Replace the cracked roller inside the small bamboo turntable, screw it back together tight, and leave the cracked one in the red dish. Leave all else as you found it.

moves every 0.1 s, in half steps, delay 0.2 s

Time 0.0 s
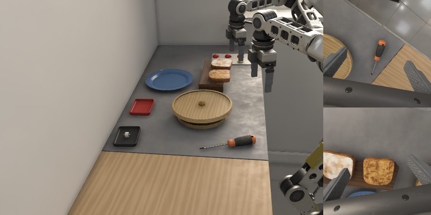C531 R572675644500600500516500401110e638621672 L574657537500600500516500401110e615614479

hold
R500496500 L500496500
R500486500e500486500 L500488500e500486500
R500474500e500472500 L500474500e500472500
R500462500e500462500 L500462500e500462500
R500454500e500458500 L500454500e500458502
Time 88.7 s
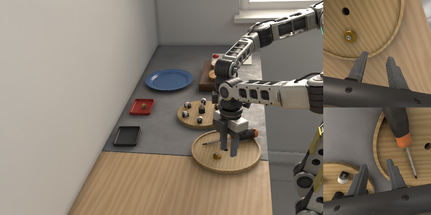C531 R544699545500600500489500401036e587639603 L539693492496600494546497412035e589618444

L493532483505560495500
L494522489504536497500
hold
hold
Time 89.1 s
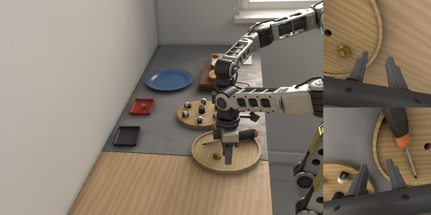C531 R544699545500600500489500401036e587639603 L538698488500600500494500400035e589620443

hold
R500526502500500500493 L503526504500500500493
R501552504 L505550505
R500550502 L503550504
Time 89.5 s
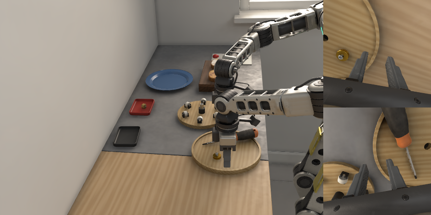C531 R544699545500600500489500401036e587639603 L538699488500600500489500401035e589620443

R500534502 L500534500
R500516500 L500516500
R500506500
hold
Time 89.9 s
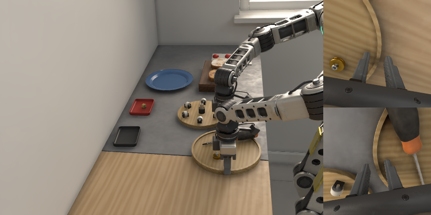C531 R544708546500600500489500401029e588643602 L538708488500600500489500401028e587622445

R500500500500500500472 L500500500500500500472
hold
hold
hold
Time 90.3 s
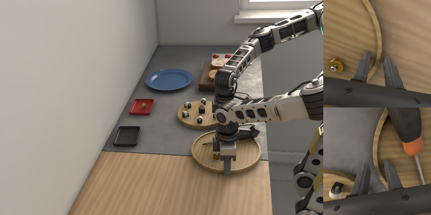C531 R544709546500600500489500401015e589643602 L538709488500600500489500401011e586622445

hold
hold
R500472502 L503470504
R501440508 L503440510
R502420526 L504420526500502500500
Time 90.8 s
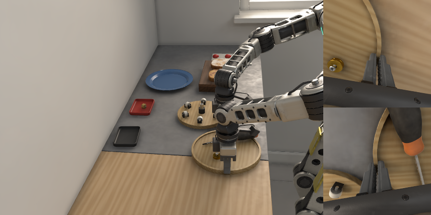C531 R544709546500600500490500401006e589643602 L538709488500600500490500401005e586622445

R504416542e490470556 L509416543
R506418554 L510418555
R509426557 L511428559
R506454538 L508456539
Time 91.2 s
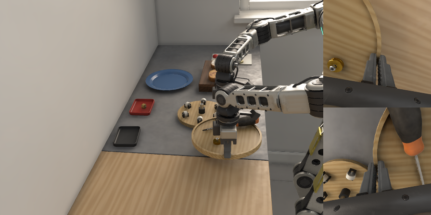C531 R545694551500600500490500401006e586637611 L539694493500600500490500401005e588619444

R500482512 L502484514
L500498500
hold
R497498507 L499498506
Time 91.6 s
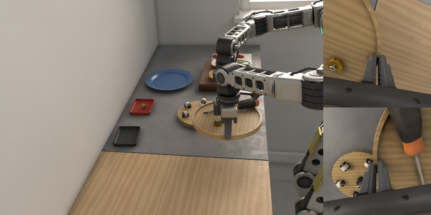C531 R547684559500600500490500401006e586633620 L541684501500600499490499401005e585616446

R489500532 L489500534
R477502562 L479504564e450480546
R468504584 L471506585
R465506592 L468506594
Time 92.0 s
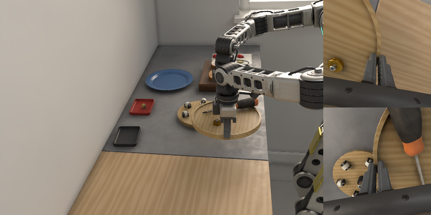C531 R546684561500600500490500401006e586633622 L540684504500600500490500401005e583616448

R466506594 L468508596
R466508596 L466510596
R466510596 L466512596
R466512594 L468514594
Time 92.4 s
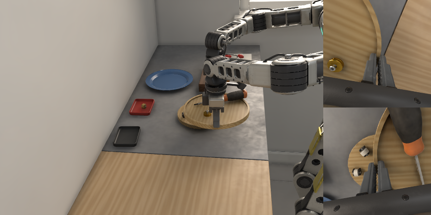C531 R539686581500600500490500401006e589633634 L533686523501600499490499401005e569613464

R469514588 L471516587
R473516577 L473518575
R480518556 L480522556
R487518536 L487522534
